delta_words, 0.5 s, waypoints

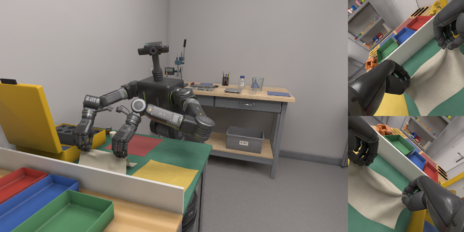R -389 442 932, 7 100 -5, -17 -4 -98, 0, tips 16 45 121, 20 59 125, 4 58 125, -12 55 122, -28 56 109. L -231 442 879, -8 100 0, 47 3 88, 0, tips 16 -45 122, 21 -58 125, 4 -57 123, -12 -54 122, -27 -56 109. Base. Camera 1307, 1 29 96, 100 -2 0

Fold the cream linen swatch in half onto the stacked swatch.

R up 38 away 3t501510496i500491497m500496498r500500500l500500500 L up 38 away 1t502488495i499511496m500500500r500500500l500499500
